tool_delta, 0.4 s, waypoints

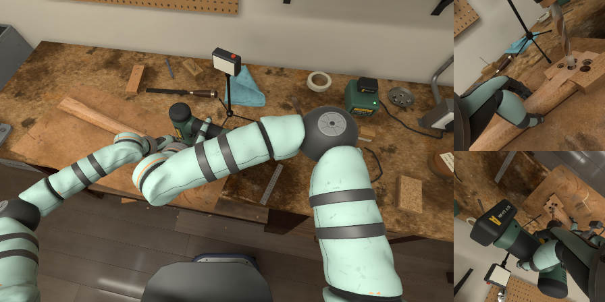R -64 464 308, 41 -7 91, -17 97 15, 52, tips 13 24 106, 25 72 107, 3 107 102. L -215 731 366, 16 98 -8, -44 0 -90, 38, tips 13 -14 104, 17 -65 105, 4 -65 105. Base. Camera 750, -3 89 45, 100 4 0

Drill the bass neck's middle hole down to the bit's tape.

R499496500499500500485t508540479i493466494m498500500 L501500500500500500485t503466488i499523494m500515496 B500500500
